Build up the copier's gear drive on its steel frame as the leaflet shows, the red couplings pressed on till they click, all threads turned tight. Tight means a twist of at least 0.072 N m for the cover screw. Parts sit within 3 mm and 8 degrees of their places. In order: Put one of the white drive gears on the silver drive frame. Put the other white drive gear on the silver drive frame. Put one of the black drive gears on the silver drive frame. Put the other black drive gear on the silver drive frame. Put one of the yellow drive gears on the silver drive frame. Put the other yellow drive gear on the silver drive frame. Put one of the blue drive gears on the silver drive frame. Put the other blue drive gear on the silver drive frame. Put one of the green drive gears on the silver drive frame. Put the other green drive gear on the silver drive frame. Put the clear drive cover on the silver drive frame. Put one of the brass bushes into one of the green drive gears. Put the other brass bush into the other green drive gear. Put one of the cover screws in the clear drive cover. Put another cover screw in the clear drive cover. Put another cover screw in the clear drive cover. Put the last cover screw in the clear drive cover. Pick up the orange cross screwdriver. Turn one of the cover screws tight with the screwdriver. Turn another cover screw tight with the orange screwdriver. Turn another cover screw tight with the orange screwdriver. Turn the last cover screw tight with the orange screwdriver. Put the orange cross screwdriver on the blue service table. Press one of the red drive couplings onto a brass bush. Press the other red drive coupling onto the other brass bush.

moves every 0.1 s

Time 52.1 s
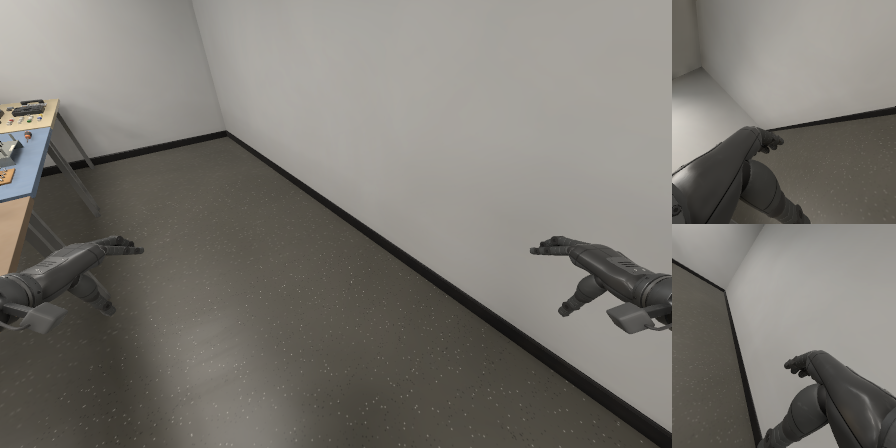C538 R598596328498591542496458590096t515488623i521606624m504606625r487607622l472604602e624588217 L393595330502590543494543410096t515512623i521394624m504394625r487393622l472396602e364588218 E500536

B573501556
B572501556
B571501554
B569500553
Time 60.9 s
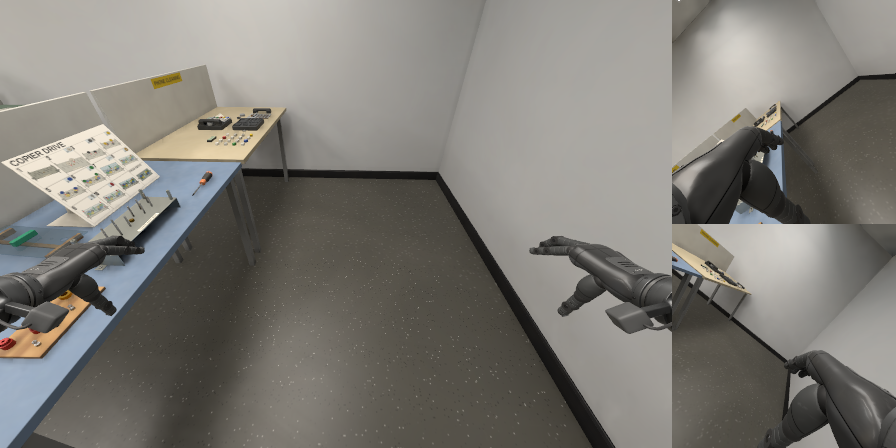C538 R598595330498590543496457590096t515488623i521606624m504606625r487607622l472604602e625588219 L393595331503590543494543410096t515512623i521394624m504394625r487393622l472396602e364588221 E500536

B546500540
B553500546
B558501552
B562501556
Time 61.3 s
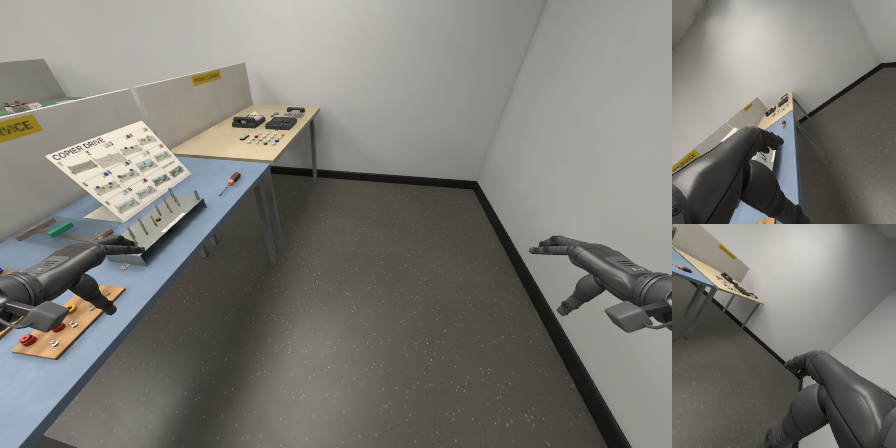C538 R598596329498591542496457590096t515488623i521606624m504606625r487607622l472604602e624588217 L393596330502590543494543410096t515512623i521394624m504394625r487393622l472396602e364588219 E500536

B565501558
B569501560
B569501560
B566500559
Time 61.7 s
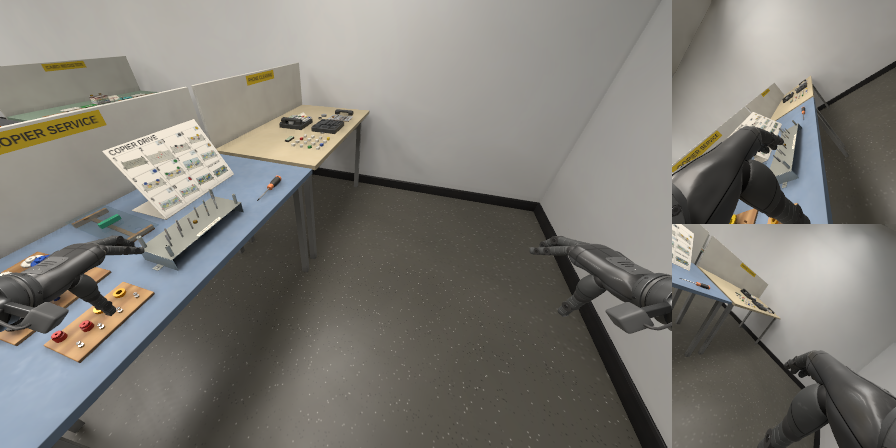C538 R598596329498591542496458590096t515488623i521606624m504606625r487607622l472604602e624588217 L393596330502590543494543410096t515512623i521394624m504394625r487393622l472396602e364588219 E500536

B562500556
B559501552
B553501547
B546500541
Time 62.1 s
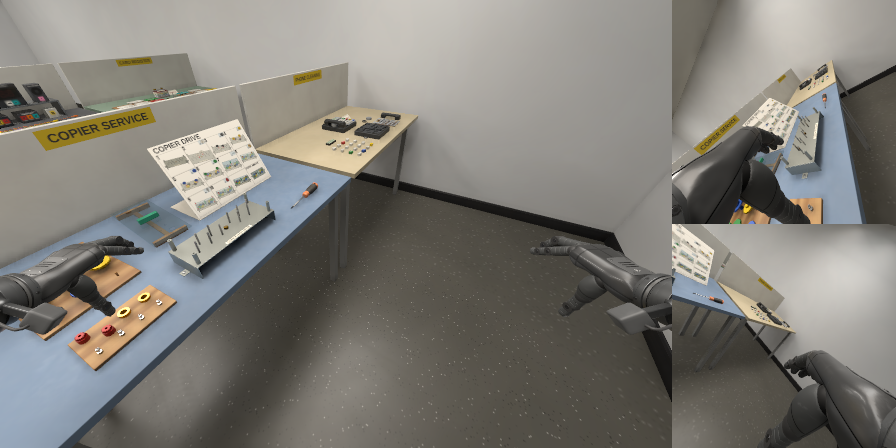C538 R598596328498591542496458591096t515488623i521606624m504606625r487607622l472604602e624588216 L393596329502591542494542410096t515512623i521394624m504394625r487393622l472396602e364588218 E500536

B538499533
B528499525
B518500516
B508500507
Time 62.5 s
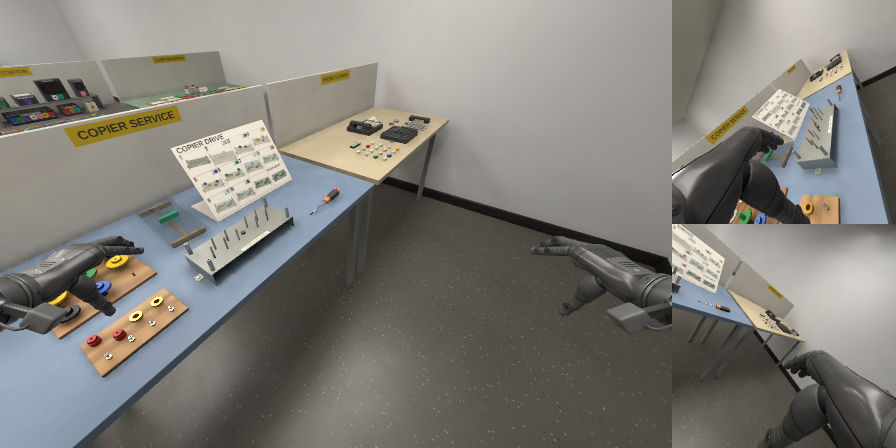C539 R598596328498591542496458591096t515488623i521606624m504606625r487607622l472604602e624588215 L393596329502591542494542410096t515512623i521394624m504394625r487393622l472396602e364588217 E500536

hold
hold
hold
hold
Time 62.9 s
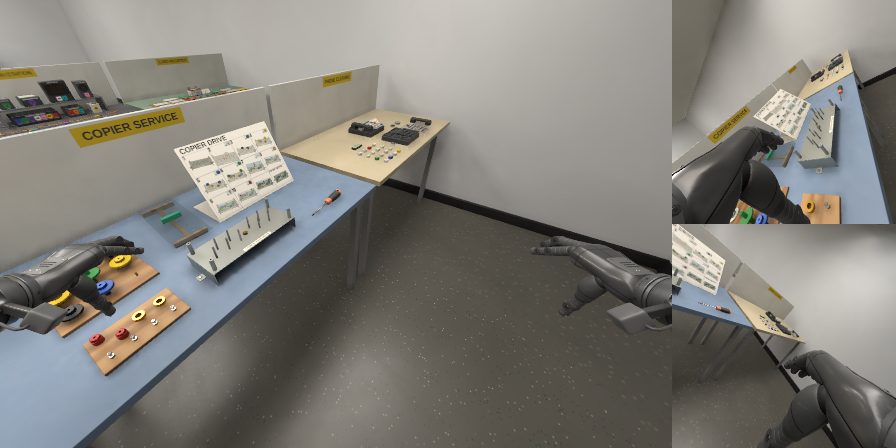C538 R598595328498590543496457590096t515488623i521606624m504606625r487607622l472604602e625588217 L393596330503590543494543410096t515512623i521394624m504394625r487393622l472396602e364589219 E500536

hold
E505499
E526496
E558491
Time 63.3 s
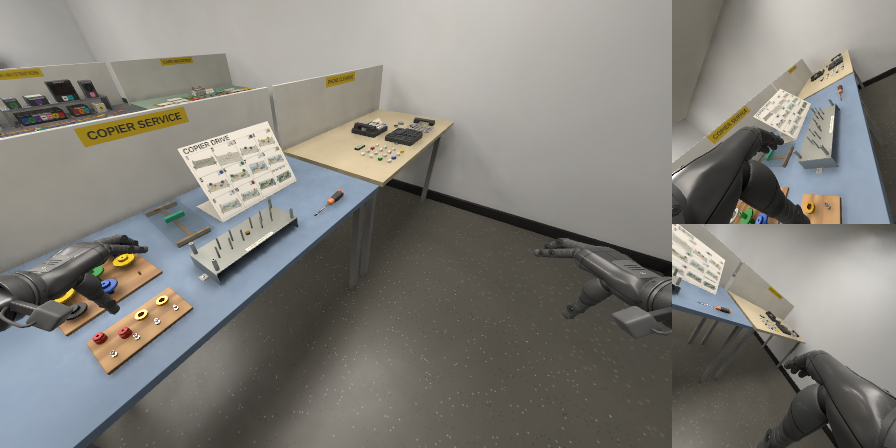C538 R601595325499591542498458591096t515488623i521606624m504606625r487607622l472604602e624588213 L396596333504590542492543410096t515512623i521394624m504394625r487393622l472396602e364588222 E502536

E590486
E611482
E612482
E594485
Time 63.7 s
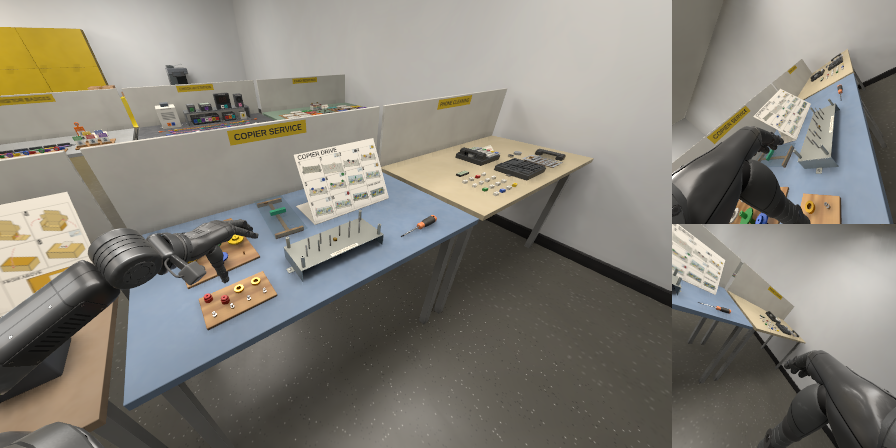C534 R630597273517591539535458583096t515488623i521606624m504606625r487607622l472604602e606590161 L446597363521590537456543421096t515512623i521394624m504394625r487393622l472396602e372590275 E526532

E561490
hold
hold
hold
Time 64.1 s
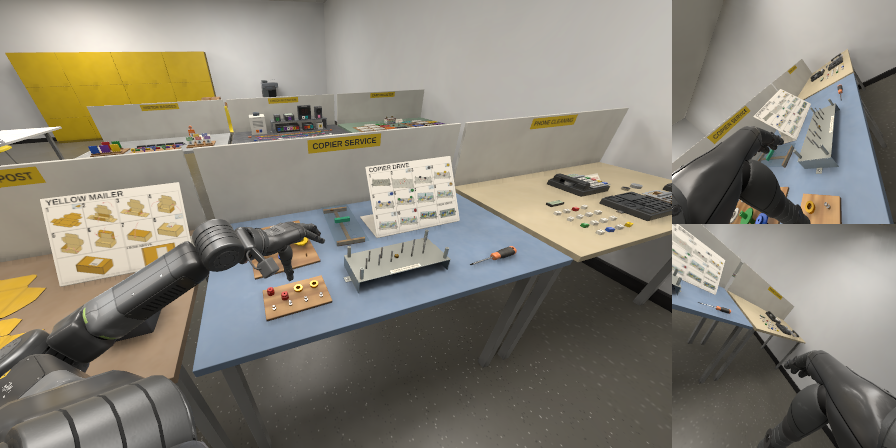C532 R636598244524591535552458574096t515488623i521606624m504606625r487607622l472604602e589590139 L475598370528590532440543432096t515512623i521394624m504394625r487393622l472396602e384591300 E538530

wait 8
L500500501
hold
hold
hold
B502500502
B510501507
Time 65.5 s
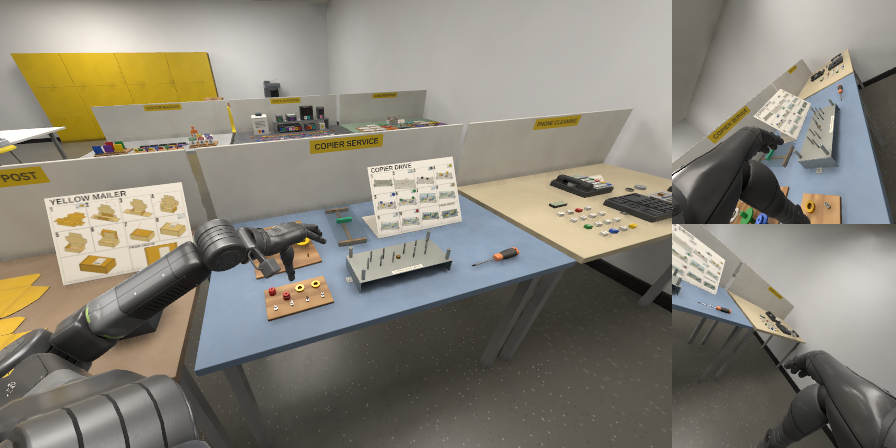C532 R637598244525590535552457574096t515488623i521606624m504606625r487607622l472604602e589591139 L475598371528590532440543432096t515512623i521394624m504394625r487393622l472396602e385591300 E538530

L501500501 B521502516
B533503524
B543505532
B550506538
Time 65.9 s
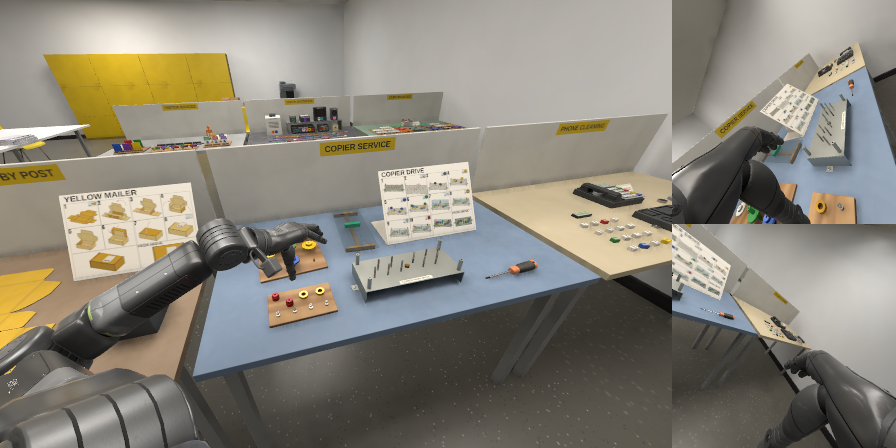C531 R637598244525591535552457574096t515488623i521606624m504606625r487607622l472604602e590590140 L476598372528590532440543432096t515512623i521394624m504394625r487393622l472396602e385590302 E538530

B557507543
B562507546
B565508548
B566509550
